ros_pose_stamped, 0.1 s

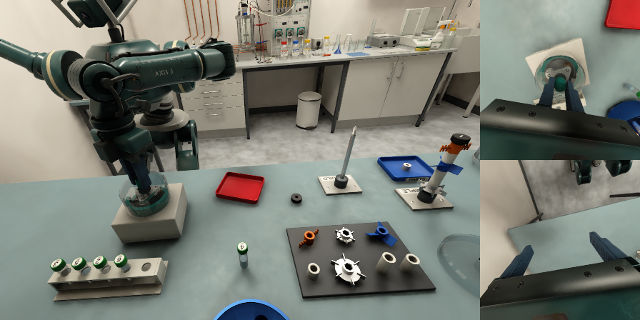R 350 -373 1083, 0 0 -100, 0 100 0, 110. L 558 199 917, 0 0 -100, 48 88 0, 21. Base. Camera 919 426 1203, -82 -2 -57, 2 100 -7
right_pose: {position: {x: 0.3498, y: -0.3728, z: 1.0831}, orientation: {x: 0.000, y: 1.000, z: 0.000, w: 0.000}}
right_gripper: {position: 0.1100}
left_pose: {position: {x: 0.5585, y: 0.1993, z: 0.9168}, orientation: {x: -0.247, y: -0.969, z: -0.001, w: 0.001}}
left_gripper: {position: 0.0208}
base: {forward: 0.0000, left: 0.0000, turn_left: 0.000}

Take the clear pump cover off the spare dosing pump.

right_pose: {position: {x: 0.3497, y: -0.3730, z: 1.0831}, orientation: {x: 0.000, y: 1.000, z: 0.000, w: 0.000}}
left_pose: {position: {x: 0.5581, y: 0.1984, z: 0.9278}, orientation: {x: -0.248, y: -0.969, z: -0.001, w: 0.001}}
left_gripper: {position: 0.0126}
base: {forward: -0.0003, left: 0.0002, turn_left: 0.000}
